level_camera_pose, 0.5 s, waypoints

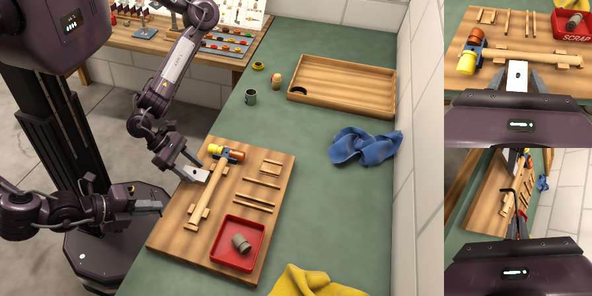R -165 682 472, 78 49 38, 45 -87 21, 4. L -89 767 657, 72 64 -26, -35 0 -94, 54. Base. Camera 825, -1 71 70, 100 1 0
R459671368578549538545413521004 L478692414572564474465500406054 B500500500

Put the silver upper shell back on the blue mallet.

R459671368578549538544413521000 L478692414572565474465501406033 B499500500
